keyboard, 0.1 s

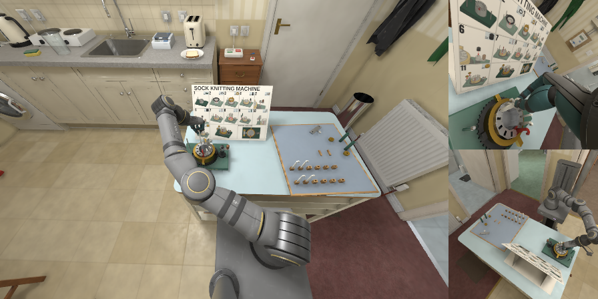R -120 528 482, 0 100 0, 92 0 38, 0, tips 12 35 105, 14 45 106, 6 37 53. Base. Camera 696, 0 81 58, 100 0 0

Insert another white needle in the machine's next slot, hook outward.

> f2
